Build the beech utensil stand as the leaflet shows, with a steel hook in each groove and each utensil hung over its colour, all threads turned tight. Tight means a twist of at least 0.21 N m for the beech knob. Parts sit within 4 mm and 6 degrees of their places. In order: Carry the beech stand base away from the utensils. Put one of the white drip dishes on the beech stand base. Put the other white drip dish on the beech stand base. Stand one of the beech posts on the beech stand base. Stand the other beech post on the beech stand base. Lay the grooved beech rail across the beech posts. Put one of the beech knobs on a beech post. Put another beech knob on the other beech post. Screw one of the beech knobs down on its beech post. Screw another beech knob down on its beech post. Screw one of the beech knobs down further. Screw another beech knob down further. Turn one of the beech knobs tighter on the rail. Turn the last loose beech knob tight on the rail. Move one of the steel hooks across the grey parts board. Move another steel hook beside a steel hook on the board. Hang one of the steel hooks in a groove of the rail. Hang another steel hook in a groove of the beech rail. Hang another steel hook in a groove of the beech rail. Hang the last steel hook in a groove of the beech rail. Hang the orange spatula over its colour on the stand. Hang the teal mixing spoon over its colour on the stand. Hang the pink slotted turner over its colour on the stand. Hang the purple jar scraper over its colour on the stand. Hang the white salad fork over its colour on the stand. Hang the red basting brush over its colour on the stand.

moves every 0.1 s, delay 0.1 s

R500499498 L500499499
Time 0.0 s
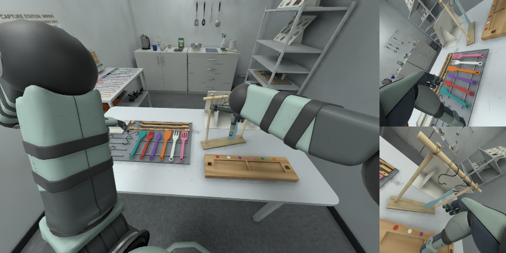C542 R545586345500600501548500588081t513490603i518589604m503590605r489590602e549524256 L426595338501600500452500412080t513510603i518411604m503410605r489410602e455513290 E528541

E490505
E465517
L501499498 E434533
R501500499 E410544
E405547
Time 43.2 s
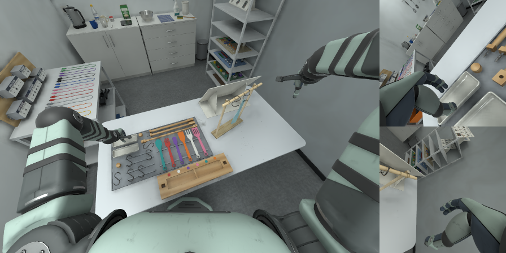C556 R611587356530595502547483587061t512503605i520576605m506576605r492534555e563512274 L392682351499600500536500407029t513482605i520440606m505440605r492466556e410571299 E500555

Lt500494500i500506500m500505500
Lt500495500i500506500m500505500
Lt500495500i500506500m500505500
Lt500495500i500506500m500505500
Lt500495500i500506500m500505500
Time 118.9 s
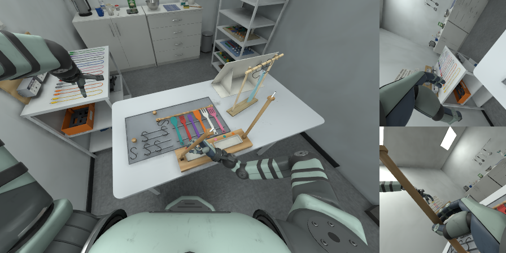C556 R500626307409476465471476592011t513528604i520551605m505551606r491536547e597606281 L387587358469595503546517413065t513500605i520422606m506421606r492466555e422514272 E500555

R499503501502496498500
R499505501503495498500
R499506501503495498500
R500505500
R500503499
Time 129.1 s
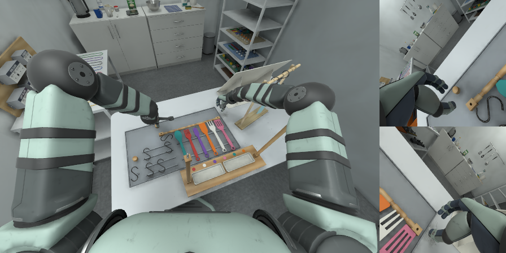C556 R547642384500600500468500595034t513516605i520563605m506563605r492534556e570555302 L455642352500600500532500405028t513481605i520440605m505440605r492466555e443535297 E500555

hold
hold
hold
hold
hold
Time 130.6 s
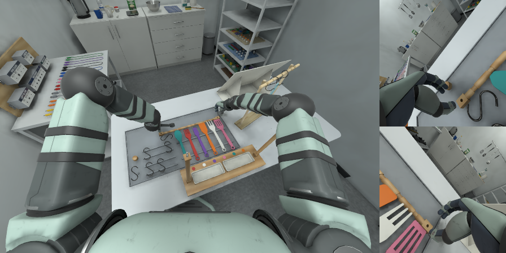C556 R546657383500600499468501595034t513516605i520563605m506563605r492534556e568565304 L454657352500600500532500405028t513481605i520440605m505440605r492466555e445546302 E500555

hold
hold
hold
L500505499t500503500i500497500m500497500
L501512498t500505500i500495500m500495500
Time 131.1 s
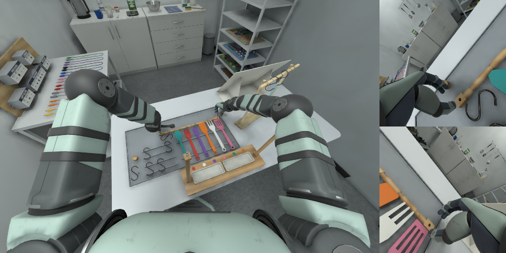C556 R546657383500600500468500595034t513516605i520563605m506563605r492534556e568566305 L455658352500600500532500405029t513482605i520440605m505440605r492466555e445547303 E500555

L502518497
L503520497501501500500
L502519498t500501500
L501515499
L500512499
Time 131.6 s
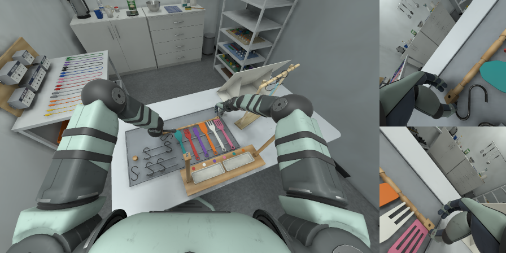C556 R546657383500600500468500595034t513516605i520563605m506563605r492534556e568566305 L456668351500600500531500405038t513486605i520435605m505435605r492466555e447556305 E500555

L500510499500500500500
L500506499
hold
hold
hold
L500499498
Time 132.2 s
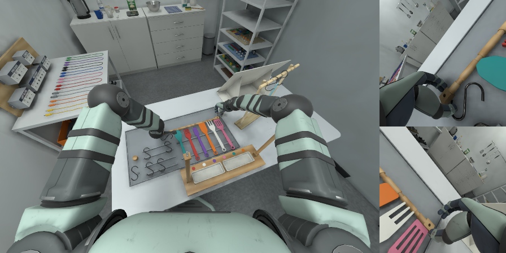C556 R546657383500600500468500595034t513516605i520563605m506563605r492534556e568566305 L456670352500600500531500405038t512486604i520435605m505435605r492466555e447558306 E500555

L500496498
hold
hold
hold
hold
Lt500496500i500503500m500503500
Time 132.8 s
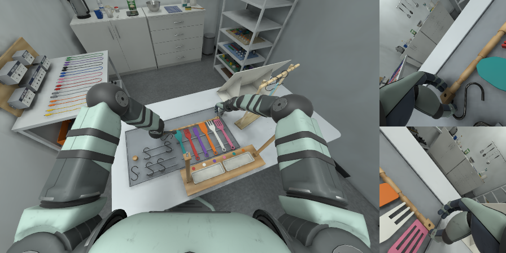C556 R546657383500600500468500595034t513516605i520563605m506563605r492534556e568566305 L456669351500600500531500405038t512486604i520435605m505435605r492466555e447557306 E500555

Lt500495500i500505500m500505500
Lt500495500
Lt500495500i500505500m500505500
Lt500496500i500505500m500505500
Lt500496500i500505500m500505500
Lt500496500i500505500m500505500
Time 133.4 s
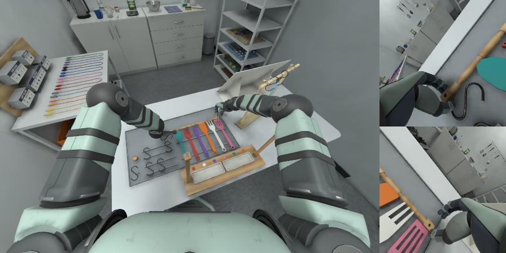C556 R546657383500600500468500595034t513516605i520563605m506563605r492534556e568566305 L456669351500600500531500405024t513479605i520443605m505443605r492466555e447557306 E500555

Lt500496500i500505500m500505500
Lt500495500i500505500m500505500
Lt500495500i500499500m500499500
Lt500495499i500502499m500502499
Lt501487496i499506498m499506497r500500498
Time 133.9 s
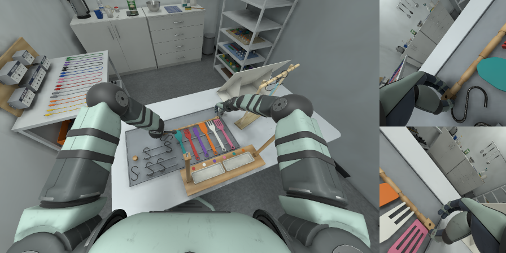C556 R546657383500600500468500595034t513516605i520563605m506563605r492534556e568566305 L456669351500600500531500405018t513477605i520446606m506446606r492466555e447557306 E500555

Lt502481493i499511496m499511495
Lt502481493r500500497
Lt502481493i498511497m500511496
Lm500510496r500500498
Lt501486496i499507498m500507498r500500498
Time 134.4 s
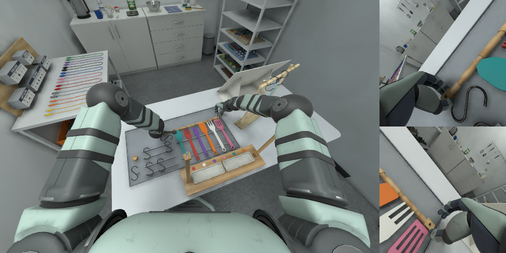C556 R546657383500600500468500595034t513516605i520563605m506563605r492534556e568566305 L456669351500600500531500405015t513475604i520447605m505448605r492466552e447557306 E500555

Lr500500498
Lr500500498
R498499499 L499499500500497500500i499508498r500500498
R494500500501500500500 L497499501500492500500
R491500501 L494499501500490500500
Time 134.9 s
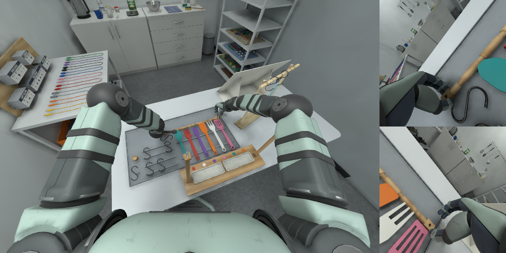C556 R545657383500600500468500595034t513516605i520563605m506563605r492534556e567566305 L455669352500600500536500407015t512475605i520448605m506447606r492466549e447558306 E500555

R489500501 L490499500500492500500m499508497r500499499
R487499501501500500500 L486499500500494500500
R487499501 L484499499t503484495r500499499
R488499502501501499500 L484499498t504482494i498507497m499510496r500499499
R490500501 L485498498t505481493i498508497m499511495
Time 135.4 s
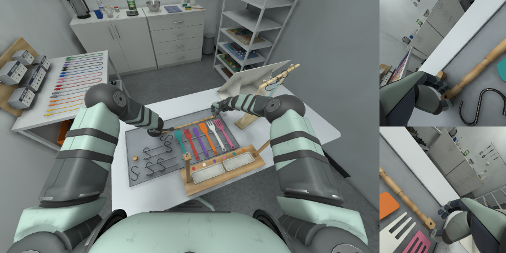C556 R539658385500600501468499595034t513516605i520563605m506563605r492534556e563567306 L449669352500600500545500410015t511475604i520448605m505447606r492465548e444558306 E500555

R492499500501500500500 L490498498t505480493i498509497r500499499
hold
L499499499
hold
hold
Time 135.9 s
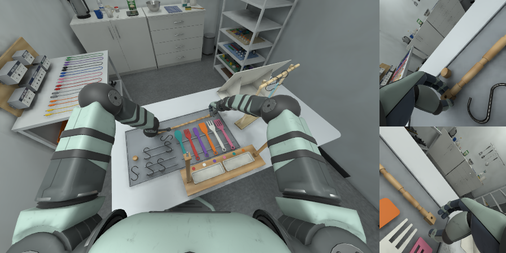C556 R537658385500600502468498595034t513516605i520563605m506563605r492534556e562567306 L446669352500600500544500410014t512475604i520448605m505447605r492464547e443557306 E500555

hold
R498505502500499500500t500502499i500499500m500499500
R497512506499498500500i499500500m499500500
R494521510499496500500t500506499i500498500m499498500r500500499
R493525512499495500500t499500500i500499500m500499500r499500500
R495523507i501500500m500500501r499500500
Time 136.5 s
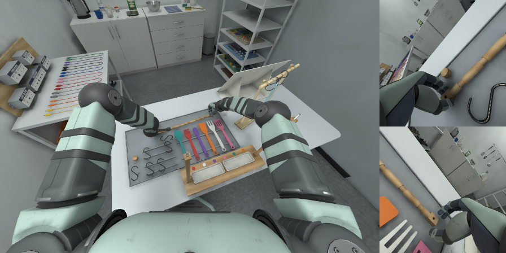C556 R536664389500600501464500593030t513519604i520562605m505562605r492534555e556581306 L446669352500600500544500410014t512475604i520448605m505447605r492464547e443557306 E500555

R497515501t500505500i500497500m500497500r500500499
R499506498t500500501i500499500m500499500r501500500
Rt500502500m500499500
Rt501509498i499495499m500496499r500500499
Rt502515496i499492499m500493498r500500497
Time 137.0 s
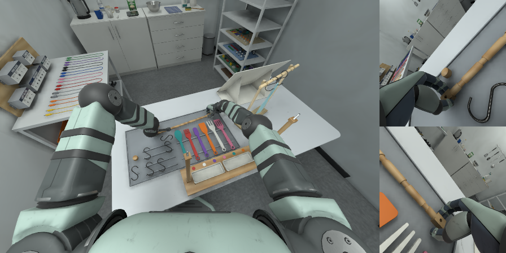C556 R535669391500600500463500593028t512520604i520560605m505560605r492534555e554587306 L446669352500600500544500410014t512475604i520448605m505447605r492464547e443557306 E500555

Rt501513497i499493499
R501499498t501509498m500497499
R501496496t500491502i501504501m500504502r500500503
Rt500489502i501505501
R501496497500500500500t500489502m500504502
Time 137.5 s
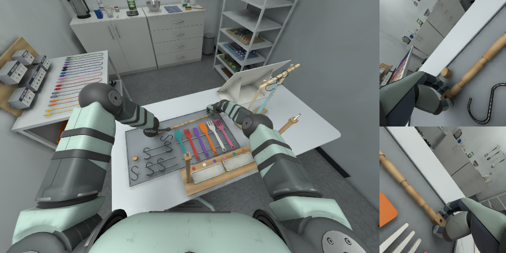C556 R535669390500600500463500593021t513524604i520557605m505558605r492534554e555586306 L446669352500600500544500410014t512475604i520448605m505447605r492464547e443557306 E500555

Rt500496500i500502500m500501500
Rt500501500i500499500
hold
hold
R499498497
hold
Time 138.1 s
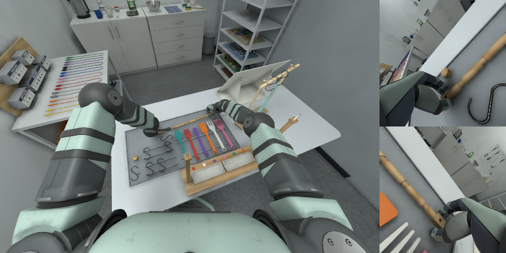C556 R535668390500600500463500593028t513519605i520559605m505560605r492534556e555585306 L446669352500600500544500410014t512475604i520448605m505447605r492464547e443557306 E500555

hold
hold
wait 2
R501498497
hold
hold
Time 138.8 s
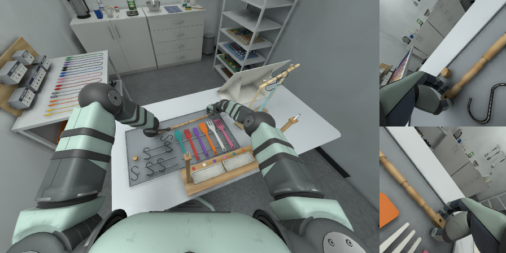C556 R535668390500600500463500593028t513519605i520560605m505560605r492534556e555584306 L446669352500600500544500410014t512475604i520448605m505447605r492464547e443557306 E500555

hold
Rt500503500i500497500m500497500
Rt500506500i500494500m500495500
Rm500495500
Rt500505500i500494500m500494500
Rt499505500i500499500m500494500
Rt499500500m500494500
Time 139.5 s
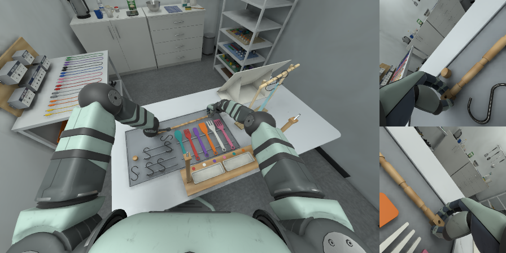C556 R535668390500600500463500593018t513524605i520554606m505555606r492534556e555584306 L446669352500600500544500410014t512475604i520448605m505447605r492464547e443557306 E500555

Rt500506499i499496499m500498499
Rt501512496i499493498m500495497r500500498 Lt506480493i499510496
Rt502519493i498490497m499493495
Rr500500497
Rt502518494i498490497m499491496
Rm500491497r500500498
Rr500500498
hold
Ri499490497r500500498
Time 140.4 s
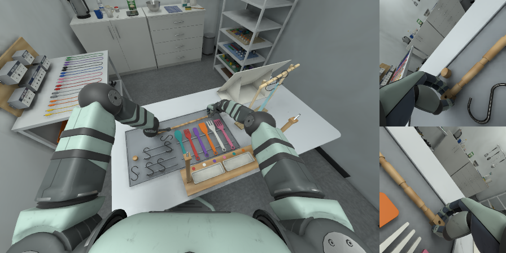C556 R535668390500600500463500593015t513526604i520553605m505553605r492534551e555584306 L446669352500600500544500410014t513475604i520449605m505447605r492464547e443557306 E500555

hold
Rr500500498 L500499499500502500500
L500499499500504500500
L500499499500505500500
Rr500501498 L500499499500505500500
hold
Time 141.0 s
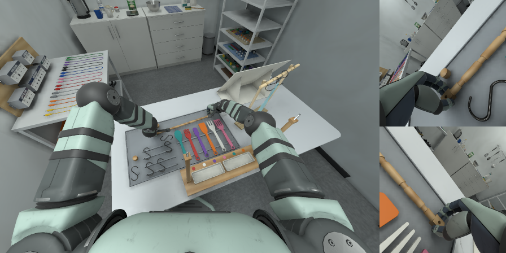C556 R535668390500600500463500593015t513526604i520553606m505553605r492534549e555584306 L446669352500600500538500408014t514475605i520448605m505448605r492464547e442556305 E500555

hold
R500497498 L500498499t502485496i498507498m500507497
R500493498r500501499 L500493499
R500486497 L501487499
R501476496 L501477498
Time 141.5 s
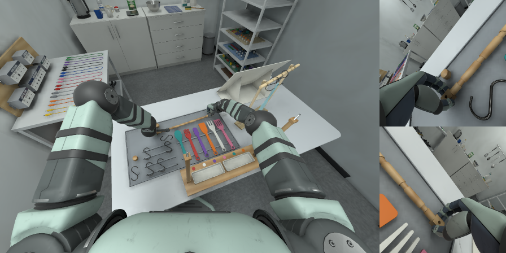C556 R535666390500600500463500593015t513525604i520553605m505553605r492536547e556581306 L446666352500600500538500407015t513476605i519448605m505448605r492464547e441554305 E500555

R501468495 L500469498500501500500
R504462488500502500500 L501463496500503500500
R507459480500505500500 L501460494500504500500
R510457472500507500500 L502458491500506500500
R511457466499507500500 L503457490500507500500
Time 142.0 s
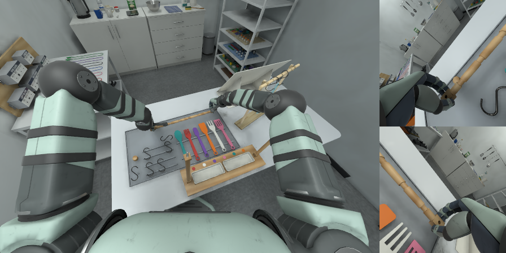C556 R537646383500600501469499595015t513525604i520553605m505553605r492536546e564556304 L447647350500600500532500405015t513476605i519448605m505448605r492464547e438537298 E500555

R511457464499507500500 L503457490500508500500t502484495m500507497
R511458464499508500500 L503457491500508500500
R511458464499508500500 L503457491500507500500
R511458465499508500500e516463472 L504457490500508500500t502485495
R510458465500508500500e515466469 L504457490500508500500
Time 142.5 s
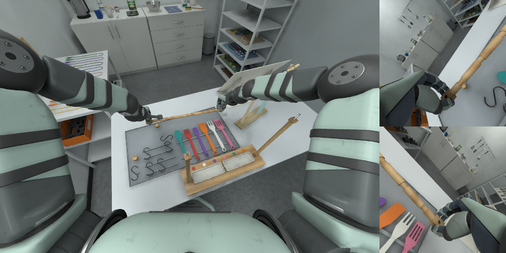C556 R543624364499600500483500598015t513525604i520553606m505553605r492536546e573531290 L448624345500600500517500401015t513475605i519448605m505448605r492464547e433519283 E500555

R510458464500508499500e512468467 L505457491499508500500t502483494i499509497
R509457464499508499500e509469464 L505457491499508500500t502482494m500509496
R509458465499507500500e507472463 L505458491500507500500t502480493i499511496
R508460467499507500500e506475463 L505460491500507499500t501483494i499509497m500508496
R507463470500507500500 L505463492500507499500t501486495i499508497m499507497
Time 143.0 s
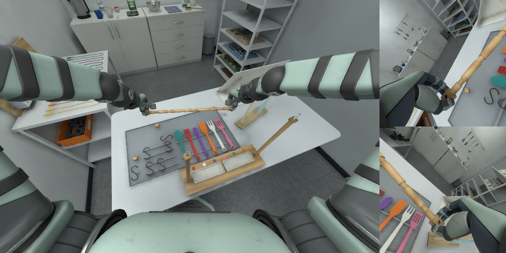C556 R548602346499600500497500600015t513525604i520553606m505553605r492536546e579515270 L451602341500600500503500400014t514475605i520448605m506448605r492464547e429508266 E500555

R505473478500505500500 L503473494500505500500t501484495
R503484486499503500500 L502483497500503500500t501482494i498509497m499508497
R502493495499502499500 L501492499t501479493i498510496m499509496
R501498499
L499500500t501480493
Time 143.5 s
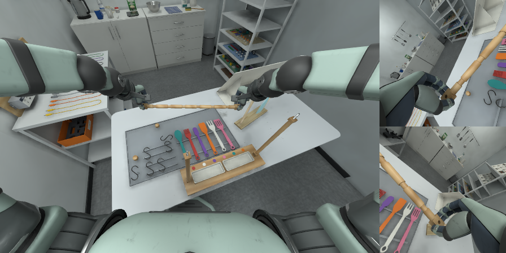C556 R549594340500600500502501600015t513525604i520553606m505553605r492536546e579511262 L453594340500600499497499400014t513475604i519448605m505448605r492464547e427506261 E500555

hold
hold
R501495499e501497502 L499496498e498498503
R501489499e501490502 L499489499e498491503
R500482500e500483502 L499482500e500483503
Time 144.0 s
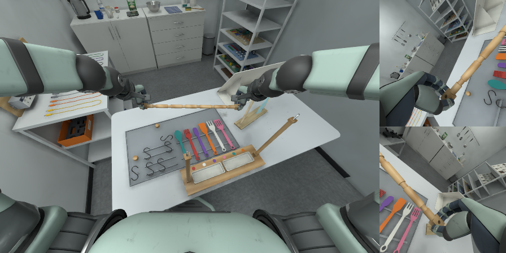C556 R549593340500600499502501600015t513525604i520553606m505553605r492536546e580511262 L453593340500600499497499400014t513475604i519448605m505448605r492464547e427506260 E500555

R500476499e500479501 L498476499e501479501
R500472499e500478499 L498473499e500478500
R500475499e500478500 L499476499e500479501
R501478499e499480501 L499479499e501480502
R501480500e499480502 L499480500e501480503
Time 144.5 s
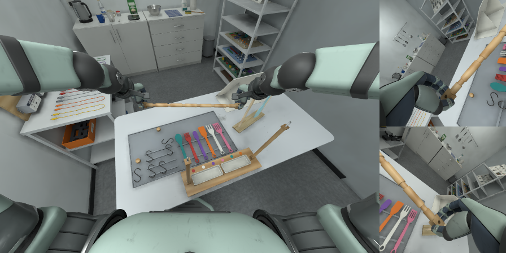C556 R549592339500600499502501600015t513525604i520553606m505553605r492536546e580510261 L453592340500600499497499400014t513475604i519448605m505448605r492464547e427506260 E500555

R500481500e500480503 L499481500e500481503
R500480500e500480503 L499480499e500480503
R500478499e500480502 L498479499e500479502
R500479499e500480502 L498480499e501480503
R500485499e500482505 L499485499e501482506
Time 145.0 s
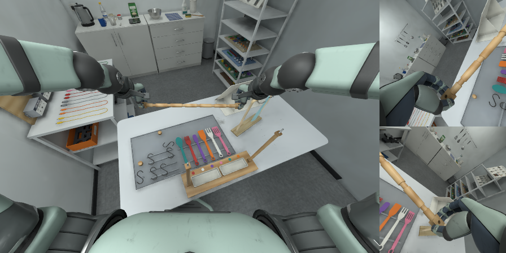C556 R549592339500600499502501600015t513525604i520553606m505553605r492536546e580510261 L452592340500600499497499400014t513475604i519448605m505448605r492464547e427506260 E500555

R501493500e500489506 L499493499e500489507
R501499500e500497504
Re499501502
hold
hold
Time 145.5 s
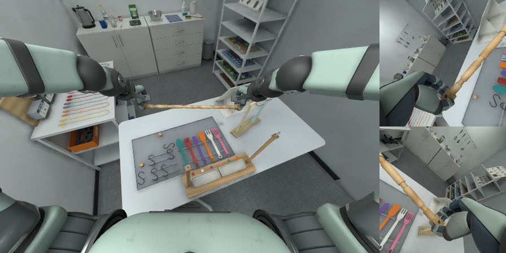C556 R549594340500600499502501600015t513525604i520553606m505553605r492536546e580511262 L453594340500600499497499400014t513475604i519448605m505448605r492464547e427506260 E500555

hold
B498497502
Lt500480493i499510497 B494489507
B489479512
B484470518
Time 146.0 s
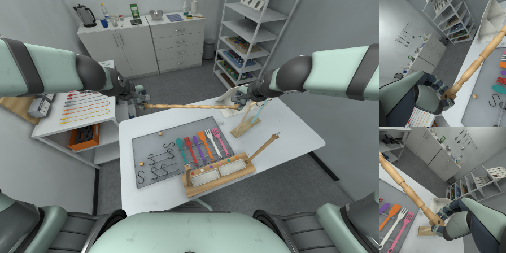C556 R549594339500600499502501600015t513525604i520553606m505553605r492536546e582511261 L453594339501600499497499400014t513475604i520448605m505448605r492464547e429506259 E500555

B479462523
B475454527
B472449530
B470444533
B469441535
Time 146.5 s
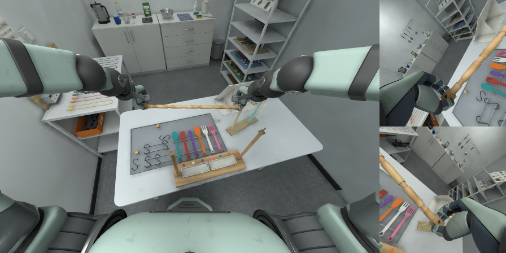C556 R549593339500600499502501600015t513525604i520553606m505553605r492536546e580511262 L453594340500600500497500400014t513475604i520448605m505448605r492464547e427506261 E500555

B469439536
B468439536
B469441535
B470443534
B473448531
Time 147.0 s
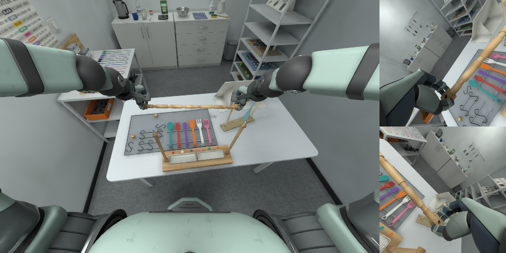C556 R549594340500600500502501600015t513525604i520553606m505553605r492536546e579511263 L452594340500600500497500400014t513475604i520448605m505448605r492464547e426506261 E500555

B476455527
B479462523
B483469519
B488478513
B493487508
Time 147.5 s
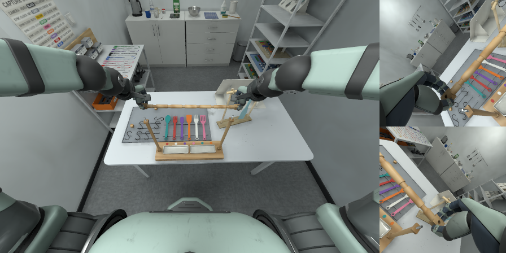C556 R548594340499600499502501600015t513525604i520553606m505553605r492536546e578511263 L452594340500600499497499400014t513475604i520448605m505448605r492464547e426507262 E500555

hold
hold
hold
hold
hold
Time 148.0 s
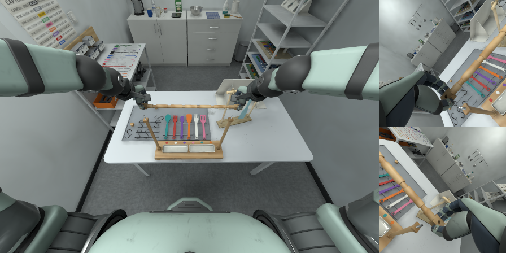C556 R549594340500600499502501600015t513525604i520553606m505553605r492536546e580511262 L453594340500600499497499400014t513475604i520448605m505448605r492464547e427506260 E500555

hold
hold
hold
hold
R496506499 L496506498
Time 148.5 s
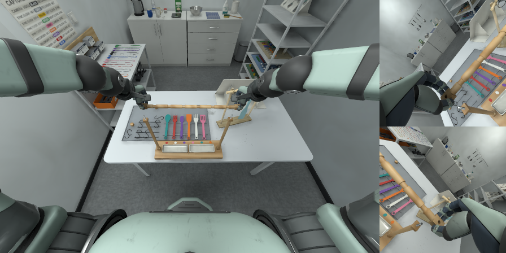C556 R549594340500600499502501600015t513525604i520553606m505553605r492536546e580511262 L453594340500600499497499400014t513475604i520448605m505448605r492464547e427506261 E500555

R495512498500499500500 L495511495
R494515498 L494514494501499500500
R495513499501499501500 L494513495t499483495m500508497
R497508499 L496508497500499500500t499486496i498508497m500507497
hold
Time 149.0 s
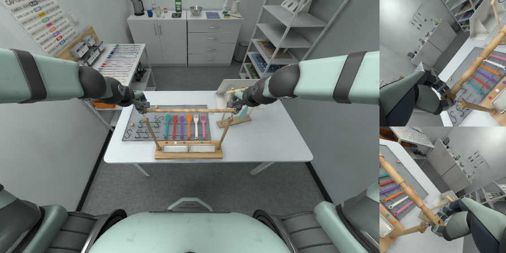C556 R547600339499600500501500600015t513525604i520553606m505553605r492536546e579512266 L450600338500600500499500400015t513475605i520448605m505448605r492464547e425508262 E500555

R500500498 Lt499484495i498509497
Lt500482494m500508497
L499500498t500480493i499510497m500509496
R499501497 L498505498
R498504496 L497509497
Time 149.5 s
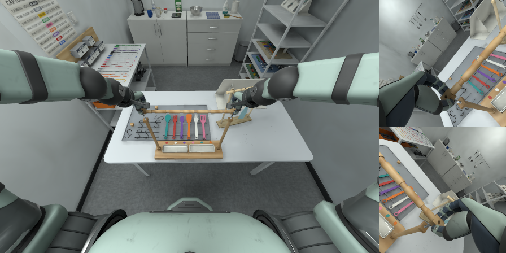C556 R546600339499600500501500600015t513525604i520553606m505553605r492536546e579512266 L450601338500600500499500400015t512475604i519448605m506448605r492464547e425508263 E500555

R498504497 L498508497
R499503498 L499505498
R500503498 L500503499
L500502498
R500502499 L500502498
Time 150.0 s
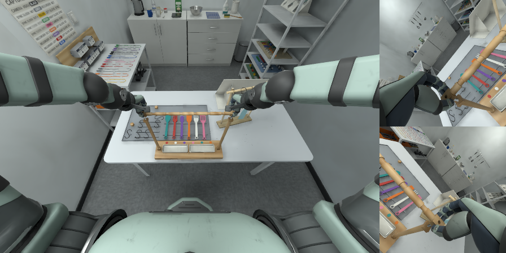C556 R546602338499600500501500600015t513525604i520553606m505553605r492536546e579513267 L450604337500600500499500400014t512475604i520448605m506448605r492464547e425509265 E500555

R500502499 L499503498
R500503499 L499504499
R500503499t500518494 L499505499
hold
hold
